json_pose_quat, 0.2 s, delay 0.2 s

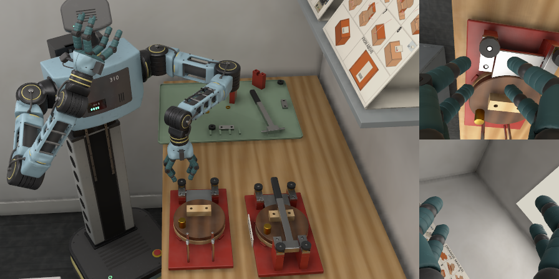R 350 -68 679, -25 60 75, 29 -70 66, 99, tips 19 -58 131, 19 58 131, -19 58 131, -19 -58 131. L 445 102 128, 8 -4 -100, 41 91 0, 38, tips 19 27 131, 19 -27 131, -19 -26 131, -19 27 131. Base. Camera 1540 -517 1282, -65 43 -63, 56 83 0
{"right": {"position": [0.350, -0.068, 0.679], "rotation": [0.182, 0.071, -0.343, -0.919], "gripper": 0.099, "thumb": [0.019, -0.058, 0.131], "index": [0.019, 0.058, 0.131], "middle": [-0.019, 0.058, 0.131], "ring": [-0.019, -0.058, 0.131]}, "left": {"position": [0.445, 0.102, 0.128], "rotation": [0.041, 0.208, 0.977, -0.009], "gripper": 0.038, "thumb": [0.019, 0.027, 0.131], "index": [0.019, -0.027, 0.131], "middle": [-0.019, -0.026, 0.131], "ring": [-0.019, 0.027, 0.131]}, "base": [0.000, 0.000, 0.000]}

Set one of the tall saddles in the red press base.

{"right": {"gripper": 0.100, "middle": [-0.019, 0.057, 0.131]}, "left": {"position": [0.445, 0.102, 0.133], "rotation": [0.040, 0.208, 0.977, -0.009], "thumb": [0.018, 0.027, 0.132]}}
